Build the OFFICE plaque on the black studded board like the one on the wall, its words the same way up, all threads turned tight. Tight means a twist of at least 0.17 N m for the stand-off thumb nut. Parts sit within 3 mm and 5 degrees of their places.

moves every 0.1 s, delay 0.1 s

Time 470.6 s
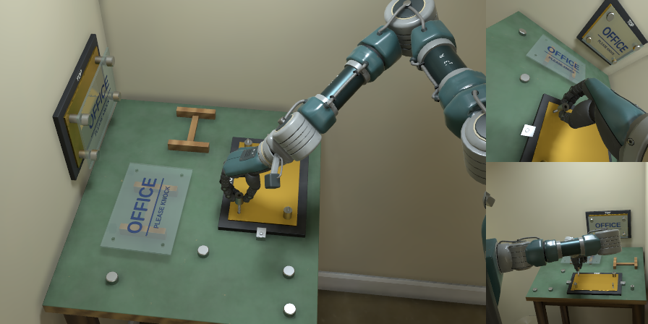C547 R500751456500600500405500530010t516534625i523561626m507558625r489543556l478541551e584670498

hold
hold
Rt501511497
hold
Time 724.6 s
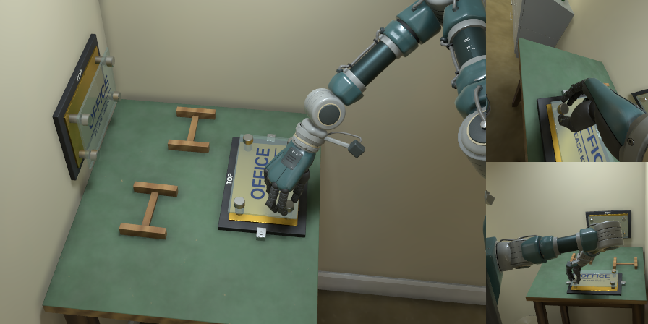C547 R526754453501600500432501427027t515526625i524568626m506568625r490540566l479539559e601656499

R501500498500471500500
R501500499500457500500
R500500498500445500500
R500499499500440500500
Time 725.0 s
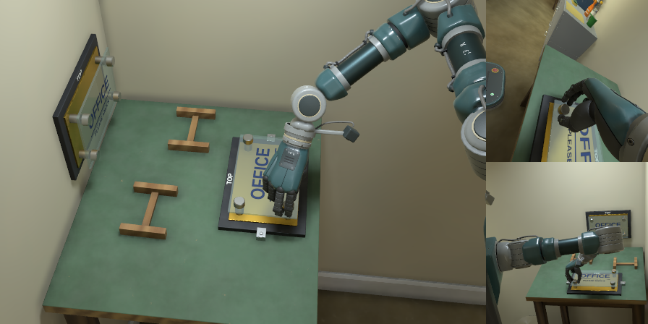C547 R527754453501600500467500406027t515526625i524568626m506568625r490540566l479539559e596662499

R500499499500451500500
R501499499501474500500
hold
hold
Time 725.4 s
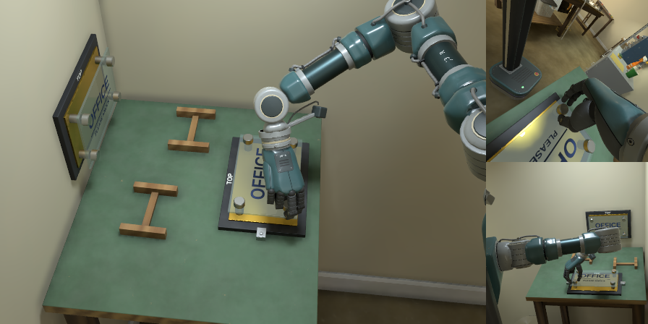C547 R526753453500600500528499404027t515526625i524568626m506568625r490540566l479539559e584668498

hold
R500500500500500500500
Rt500503500i500497500m500497500
R501500499500501500500t500506500i500494500m500495500
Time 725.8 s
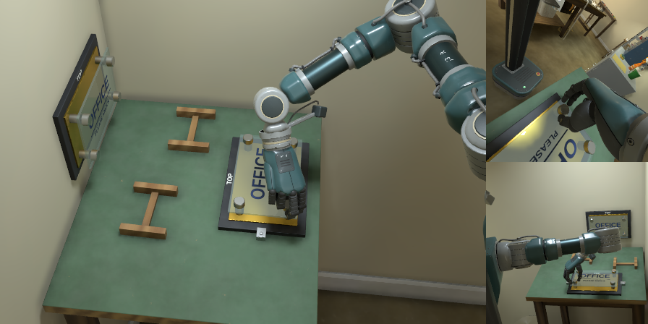C547 R526753453500600501530500405027t515526625i524568626m506568625r490540566l479539559e584668498

R502500498500503500500m500495500
R502500498500504500500t500500499i500494500m500495500
R502500498500504500500i500499500m500494500
R501500499500504500500t501507498i499498499m500498499
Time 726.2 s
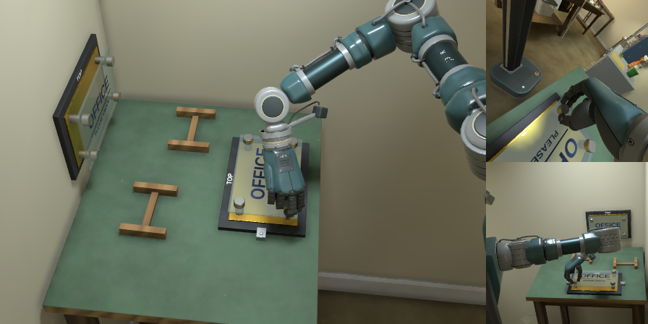C547 R526754453501600500527500404020t514528625i524563626m506563626r490540566l479539559e584668498

R501499500500507500500t502515497i499496498m500497498r500500498l500500499
R501499500500526500500t502520496i499493498m500496497r500500497l500500497
R501499499500547500500i499492498m500494497
R502499498500556500500t502517495i498491497m500493497r500500497e539482504
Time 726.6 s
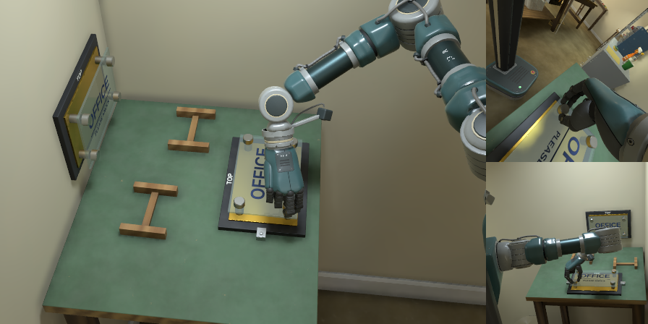C547 R526754453501600500511500401018t514529624i524562625m506562625r490540564l479540558e587667499

R502499498500553500500t503518495i498490497r500500497l501501498
R501499498500543501500l501501498
R501499498500529501500t505518495r500500497l501501498
R500499498500518501500m500491497l500500498
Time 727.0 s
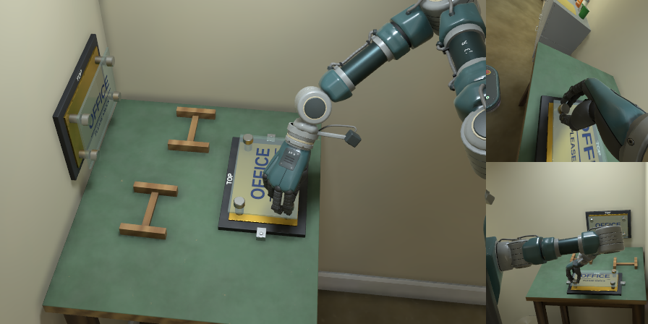C547 R526754453502600500443501418017t513530624i524562626m506562625r490540561l479540555e600659499

R500499499500514500500m500491496r500501497l500500498
R500499499500514500500
R500499499501514501500t505518494m499492496r500501498l500501498e494485497
R500498498501514501500
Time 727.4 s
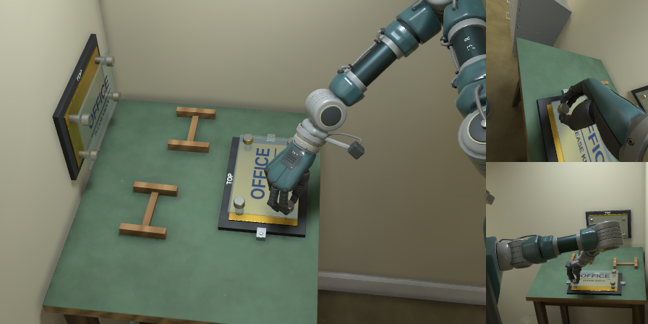C547 R526754453501600499425501434017t514530625i524562626m507562625r490541558l479541553e600655499

R500498497500514500500e495488498
R500498497499514500500r500501499
R501499497499516500500
R501499498500520500500
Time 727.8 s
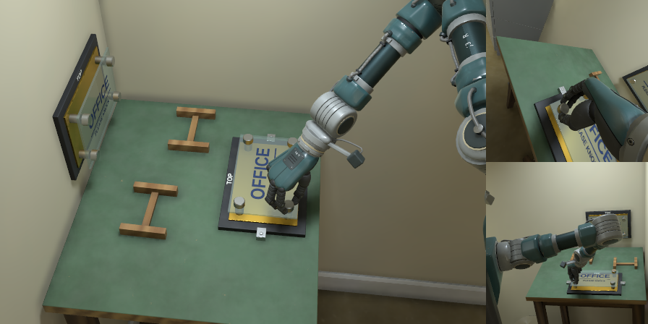C547 R526754453501600500414501449017t515530625i524562626m506561625r490541557l478541551e599651498

R501499498500524501500t502518494m500493497r499502499
R501499498500525501500
R500499498500525500500
R500499499500530500500
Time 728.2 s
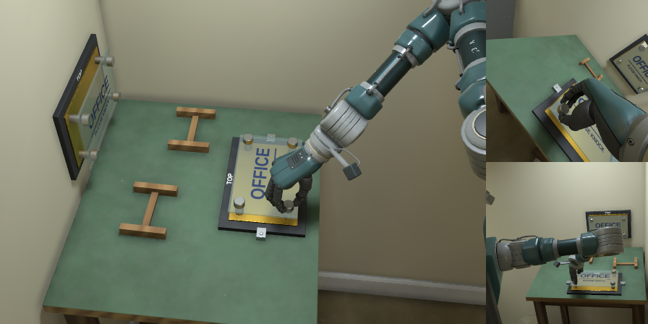C547 R526754453500600499403500478017t514530624i524562626m506562625r490543556l478542551e606660499

R500499499500542500500
R500499499500553500500
R500499499500560500500
R500499499501563500500
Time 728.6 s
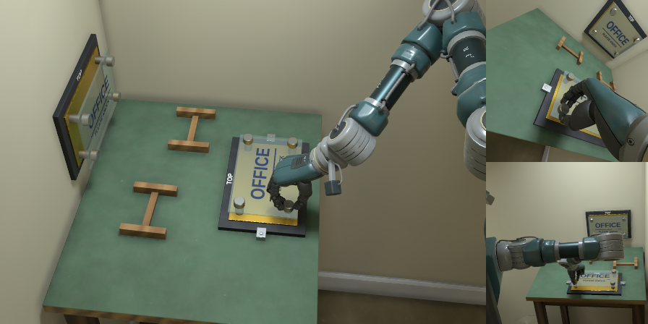C547 R526753453500600499405501532017t514530624i524562626m506562625r490543556l478542551e600667500

R500499499501563499500
R500499499501563499500
R501499499501563499500
R501499499501556499500
